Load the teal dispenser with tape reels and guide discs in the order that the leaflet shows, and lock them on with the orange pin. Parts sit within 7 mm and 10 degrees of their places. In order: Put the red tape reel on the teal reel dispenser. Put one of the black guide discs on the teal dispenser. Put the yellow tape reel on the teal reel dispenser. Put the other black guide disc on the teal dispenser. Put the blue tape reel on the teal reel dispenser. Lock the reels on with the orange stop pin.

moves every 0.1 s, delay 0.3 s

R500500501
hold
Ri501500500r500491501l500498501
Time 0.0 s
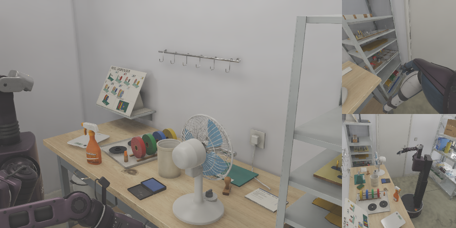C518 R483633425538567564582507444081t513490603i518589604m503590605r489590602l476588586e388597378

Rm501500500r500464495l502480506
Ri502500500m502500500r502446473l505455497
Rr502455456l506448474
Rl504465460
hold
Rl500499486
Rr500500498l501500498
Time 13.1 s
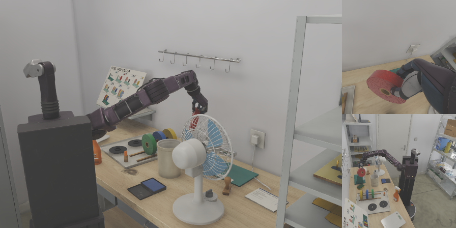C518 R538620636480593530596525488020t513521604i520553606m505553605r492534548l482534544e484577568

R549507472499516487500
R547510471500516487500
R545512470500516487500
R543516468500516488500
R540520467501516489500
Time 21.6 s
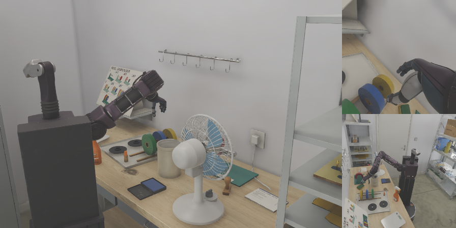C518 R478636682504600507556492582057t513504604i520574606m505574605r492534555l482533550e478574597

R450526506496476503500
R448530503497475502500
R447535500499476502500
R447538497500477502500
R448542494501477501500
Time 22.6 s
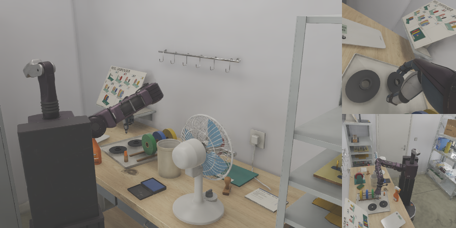C518 R430665684499600498480502598057t513504604i520574606m505574605r492534555l482533550e475593618

R494512498
R497505498500497500500
R499500499
hold
hold
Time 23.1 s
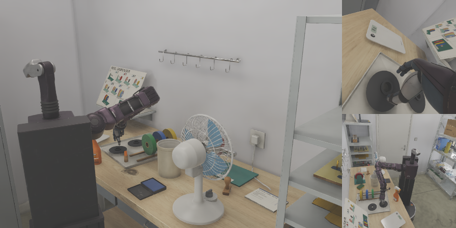C518 R421678682501600500460500592056t513505604i520574606m505574605r492534555l482533550e472597623

R499507499500501501500t500505500i500496500m500495500
R499514498
R499518498t500505500m500495500
R499516499t500505500i500496500m500495500
R499514499t500505500i500496500m500495500
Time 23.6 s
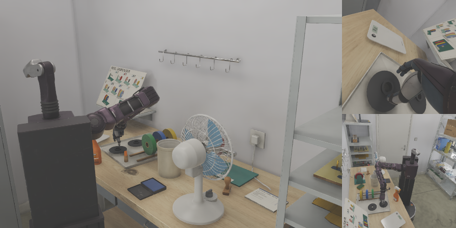C518 R421680682500600500460500592052t513507604i520572606m505571605r492534555l482533550e472599624

R499511499i500496500m500495500
R499507499t500504500i500495500m500495500
Rt500504500i500495500m500495500
Ri500494500m500495500
Rt500499500i500494500m500495500
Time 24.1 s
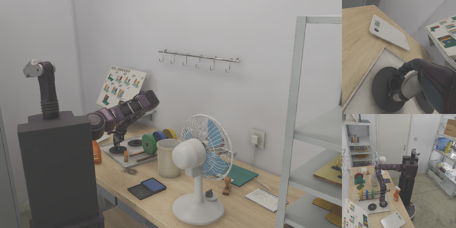C518 R421687682500600500460500592039t513514604i520566606m505564605r492534555l482533550e471603625

Ri500493500m500500499
Ri500493500m500501500
Rt500501500i500497500m500499500
Rt500507499i499497499m500496500
Rt501513498i499496498m500494498r500500498l500500498
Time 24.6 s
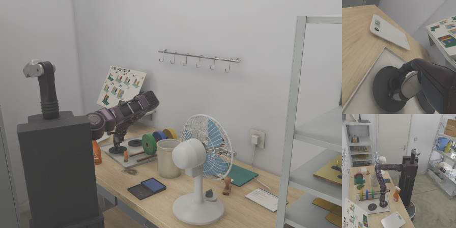C518 R421687682499600500460500592034t513512605i520559606m505560605r492534555l482533550e471603625

R500495499t501515498i499494498m500494498l501500498
R500485500r500500497
R499471502501501501500i499493499l501500498
R498460504503504504500r500500498
R497452506505508508500r500500498l500500498
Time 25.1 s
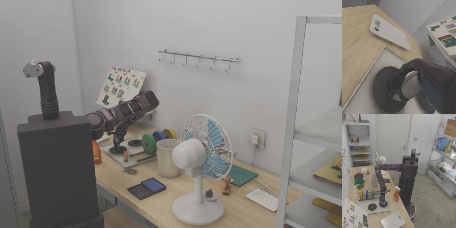C518 R421686682499600500460500592032t513514604i520558605m505559605r492534554l482533548e472602625

R496448509506511511500
R494445510507512512500i499493498m500494498r500500498l500500498
R492444510508513513500
R490444507508514513500r500500498l500501498
R488444505507514512500e506502492
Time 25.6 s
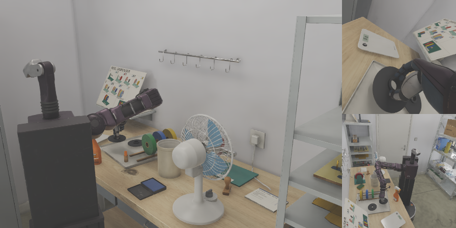C518 R420665685488599507471490595032t513514605i520558606m505559605r492534551l482533546e478598616

R487443502507513512500e502497495
R486443499507513512500r500501499l500501499e500490496
R486443497506512511500e498484497
R486443495505511511500e495480498
R487443494505510510500e494476496
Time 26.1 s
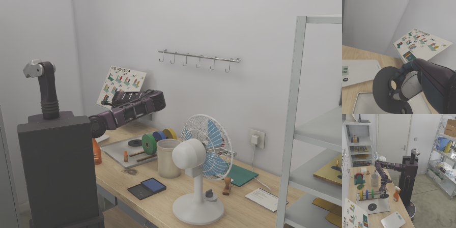C518 R414637689471593524498474597031t513514605i520558605m505558605r492534549l482534544e480597612

R488443492504510510500r499501499
R490442492504509509500
R491442492503508509500
R493442493503507509500
R495442495502506509500
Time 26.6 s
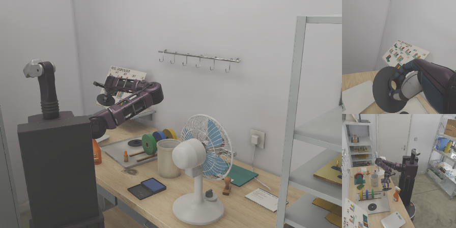C518 R408609686460584537521469593031t513514605i520558605m505558605r492535548l482535543e477585610

R499442497502505508500
R502441499501504508500
R505442501501502508500e490484495
R508442505501501508500e490486498
R512445509501501508500e489487500
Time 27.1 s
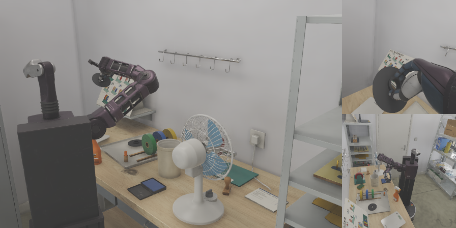C518 R406580684453576545535469588031t513514605i520558605m505558605r491535547l482535543e472571605

R515448512501501508500e487487502
R515455512501501508500
R512468511501501507500
R507482507502502506500
R503492503
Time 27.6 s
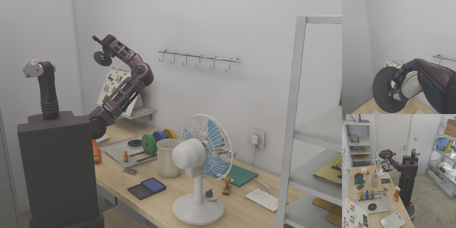C518 R412552688444569546541475588031t513514605i520558605m505558605r491535547l482535543e466565605

hold
hold
hold
R498500500
hold
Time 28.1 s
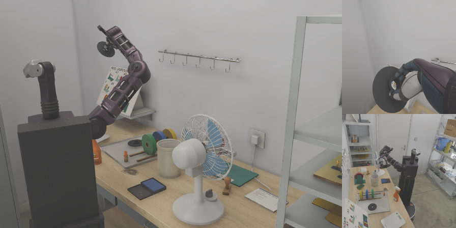C518 R415546691440564548544476587031t513514605i520558605m505558605r491535547l482535543e464564606

B498499500
B493498500
B486495500
B478493500
R502498495500500500500 B469490499
B462488499
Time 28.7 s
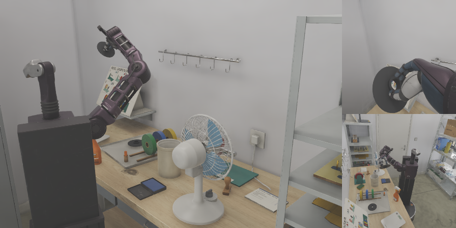C518 R415546691440564548544476587031t513514605i520558605m505558605r491535547l482535543e466564604

Rt502514498r500501499 B456485499
B450483500
B445482500
B441480499
B437479499
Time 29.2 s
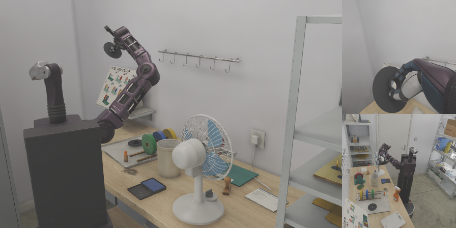C518 R430546675440564548544476587031t513514605i520558605m505558605r491536547l482535543e481564587

B433478499
B430477499
B429476499
B430477499
B431477499
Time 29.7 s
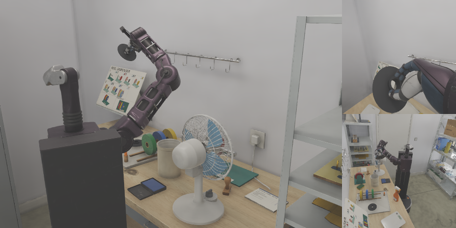C518 R453546650440564548544476586031t513514605i520558605m505558605r491536547l482535543e505564561

B432478499
B435478499
B439480499
B443481499
B447483499
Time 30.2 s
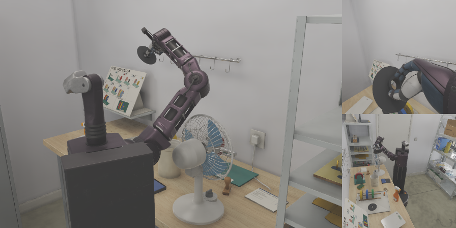C518 R480546621441564548545476586031t513514605i520558605m505558605r491536547l482535543e530564532

B453484500
B460486500
B466488500
B474491499
B481494500
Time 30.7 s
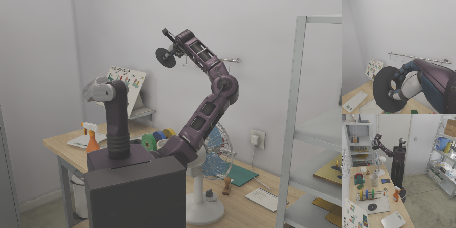C518 R500545598441564549545476586031t513514605i520558605m505558605r491536547l482535543e549564512

B489497500
hold
hold
hold
Rt500513497m499495499
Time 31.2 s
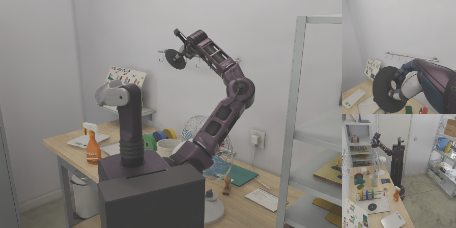C518 R507545590441564549545476586031t513514605i520558605m505558605r491536547l482535543e555564505

hold
R499499498
hold
hold
hold
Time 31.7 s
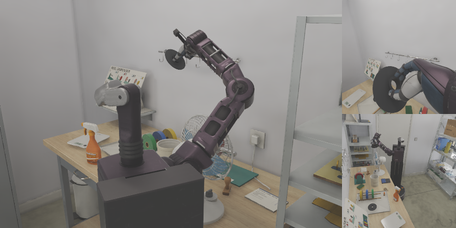C518 R507546591441564549545476586031t512514604i520558605m505559605r491536547l482535543e555564505

hold
hold
R499503499e501504500
R499510499e501511500
R499519499e501519500
R499525499e502525500
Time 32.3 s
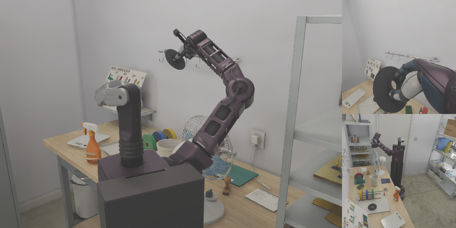C518 R507546591441564549545476586031t512514604i520558605m504559605r491536547l482535543e555564505

R499529499e503527500
R498526499e502526500
R498524499e501524501
R499520500e500523501
R499521500e500522500
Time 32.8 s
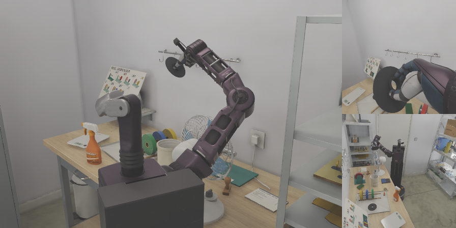C518 R507557591441564549545476586031t512514604i520558605m504559605r491536547l482535543e556575505

R499518499e499521500
R498512499e497516500
hold
hold
hold
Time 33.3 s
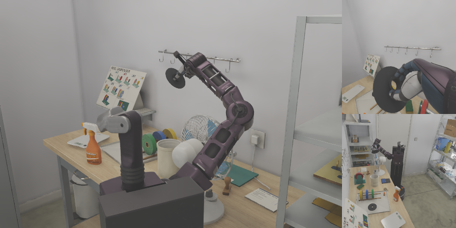C518 R507567591441564549545476586031t512514604i520558605m504559605r491536547l482535543e556585505

hold
R500500499
R500500499
R505499496498500504500
R514498493497501508500
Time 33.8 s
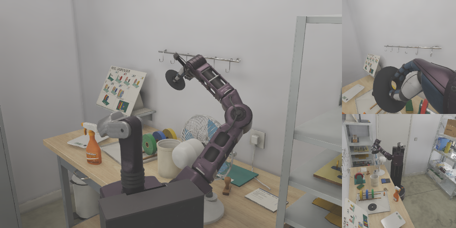C518 R507568591441564549545476586031t512514604i520558605m504559605r491536547l482535543e555585505

R533498489496501513500
R550500488497500516500
R560506492498500518500
R560512498500500518500
R556520505501502517500
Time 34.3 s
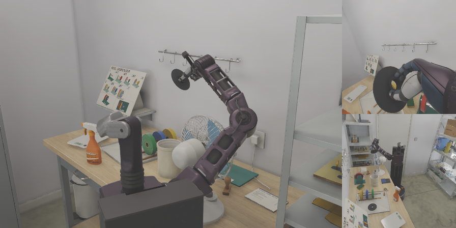C518 R518567587432557546548488587031t512514604i520558605m504559605r491536547l482535543e562591503

R553526510502503517500
R550533514502504517500
R546538515501505517500
R541543516500505516500
R537546516499505516500
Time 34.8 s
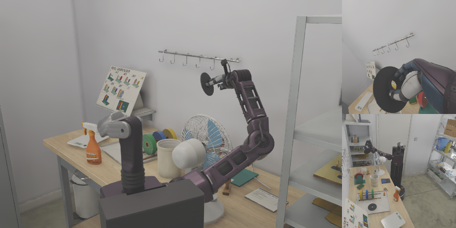C518 R546576590419533549552502585031t512514604i520558605m504559605r491536547l482535543e574613503

R534549515498505516500
R532552513496505516500
R529553511494505516500e497543504
R526554509493505515500e497536502
R524555507491506515500e496534498
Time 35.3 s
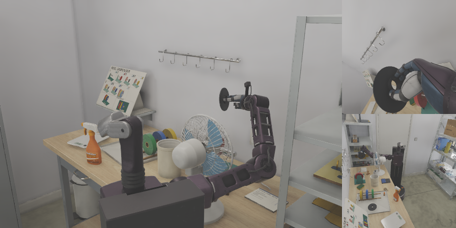C518 R565599599417511555556520580031t512515604i520558605m504559605r491536547l482535543e576637507

R523557505490506515500
R521558503488505515500
R519557501487505514500m501494498
R516556498486505514500
R514555496485505514500
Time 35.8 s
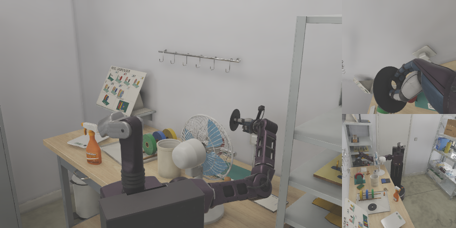C518 R578626603421499562555546570031t512515604i520558605m504559605r491536547l482535543e574653507

R510553494484505514500
R507550493484505513500
R502544493485505512500
R498538493486504511500e502505491
R493527495489503509500e503502492
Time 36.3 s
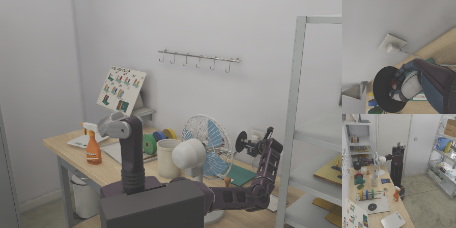C518 R585653601427498569545574550031t512514604i520558605m506559605r491536547l482535543e573662504

R490516497493502506500
R492506499497501503500
hold
Rt502513498
hold
